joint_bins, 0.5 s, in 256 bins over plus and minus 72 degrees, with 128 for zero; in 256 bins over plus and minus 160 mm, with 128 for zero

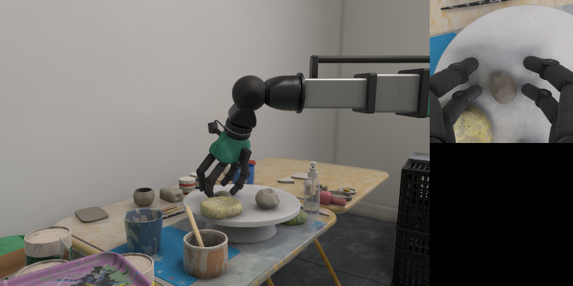R joints -84 78 107 -19 -75 143, 202 717 101, 34 22 -91, 56 -83 0, 49, tips 18 -33 147, 18 32 146, -18 32 146, -18 -32 146. Torso joints 571. Camera -595 808 337, 98 -10 -16, -10 -99 0

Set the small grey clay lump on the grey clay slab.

128 128 128 128 128 128 82 128 133 128 128 123 128 128 123 128 128 133 128 130
